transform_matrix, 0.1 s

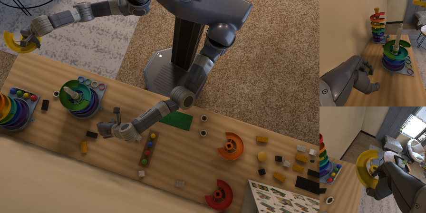R 492 -577 1091, 21 -4 -98, -4 -100 3, 20, tips 15 22 124, 16 70 125, 6 45 63, -10 43 56, -22 42 51. L 639 -88 977, -35 -30 -89, -70 72 3, 27, tips 15 -17 125, 15 -76 126, 6 -43 74, -10 -40 66, -22 -39 60. Base. Camera 682 243 2250, -19 -11 -98, -49 87 0
right matrix: 0.977 -0.041 0.209 0.492 -0.033 -0.999 -0.040 -0.577 0.211 0.032 -0.977 1.091; gripper: 0.020; thumb: 0.015 0.022 0.124; index: 0.016 0.070 0.125; middle: 0.006 0.045 0.063; ring: -0.010 0.043 0.056; little: -0.022 0.042 0.051
left matrix: -0.628 -0.696 -0.348 0.639 -0.628 0.718 -0.300 -0.088 0.458 0.030 -0.888 0.977; gripper: 0.027; thumb: 0.015 -0.017 0.125; index: 0.015 -0.076 0.126; middle: 0.006 -0.043 0.074; ring: -0.010 -0.040 0.066; little: -0.022 -0.039 0.060
base: 0.000 0.000 0.000

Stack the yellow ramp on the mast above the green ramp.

right matrix: 0.977 -0.041 0.209 0.492 -0.033 -0.999 -0.041 -0.576 0.211 0.034 -0.977 1.091; gripper: 0.005; thumb: 0.017 0.042 0.119; index: 0.018 0.051 0.120; ring: -0.010 0.044 0.055
left matrix: -0.628 -0.696 -0.348 0.639 -0.628 0.718 -0.300 -0.087 0.458 0.030 -0.888 0.977; index: 0.015 -0.075 0.126; little: -0.021 -0.039 0.060
base: 0.001 0.062 0.000
